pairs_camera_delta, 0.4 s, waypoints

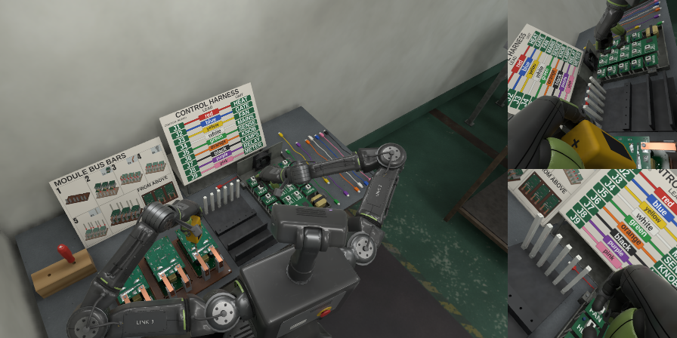R 46 78 1442, -13 58 81, -77 -57 29, 9, tips 17 30 106, 18 64 108, 6 43 74, -10 40 66, -22 39 59. L -194 180 1164, -2 63 77, -40 70 -59, 36, tips 16 -20 124, 23 -71 126, 5 -70 125, -13 -64 122, -27 -66 109. Base. Camera 1339, 5 -63 -78

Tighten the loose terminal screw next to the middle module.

R: position x=+0 y=+0 z=-1 rotation rx=+0.0 ry=-0.1 rz=+0.1 grip=-1 thumb thumb_x=+0 thumb_y=+0 thumb_z=+0 index index_x=-1 index_y=-1 index_z=+0 middle middle_x=+0 middle_y=-1 middle_z=+0 ring ring_x=+0 ring_y=+0 ring_z=+0 little little_x=+0 little_y=+0 little_z=-1 | L: position x=+3 y=+3 z=+5 rotation rx=-0.1 ry=+1.0 rz=+1.1 grip=-16 thumb thumb_x=+5 thumb_y=-42 thumb_z=-17 index index_x=-2 index_y=+25 index_z=-9 middle middle_x=+0 middle_y=+15 middle_z=-6 ring ring_x=+0 ring_y=-1 ring_z=+0 little little_x=+0 little_y=-1 little_z=+0 | base forward=+0 left=+0 turn_left=+0.0
